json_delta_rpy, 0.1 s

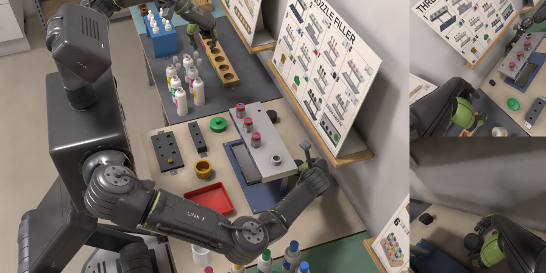R 601 -47 41, -25 67 -70, 97 18 -17, 50, tips 15 15 124, 24 79 125, 6 79 125, -10 40 66, -21 39 60. L 392 303 317, 0 0 -100, -94 34 0, 21, tips 15 -22 124, 15 -72 126, 7 -43 74, -10 -41 66, -21 -39 59. Base. Camera 126 -814 1151, 15 66 -74, 96 -27 -5

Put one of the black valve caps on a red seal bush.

{"right": {"position": {"x": -0.2, "y": 2.8, "z": -4.2}, "grip": 0.41}, "left": {"position": {"x": 0.2, "y": 0.4, "z": -0.2}}}
